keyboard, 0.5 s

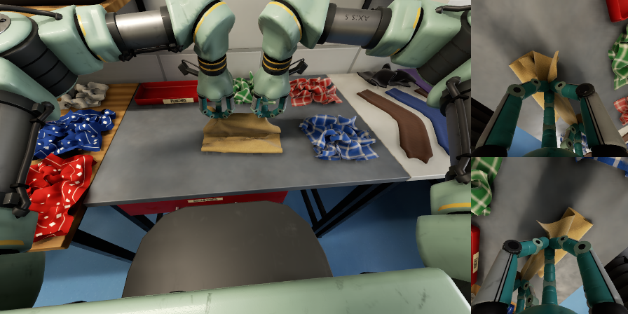R 87 325 423, 0 98 20, 1 20 -98, 0, tips 0 -9 143, 6 4 142, -5 3 142. L -49 325 421, -1 98 20, -2 -20 98, 0, tips 0 8 144, 6 -4 143, -6 -4 143. Base. Head -5 51. Camera 1208, 0 78 62, 100 0 0

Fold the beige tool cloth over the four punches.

R> z21 L> a1 r1 z22
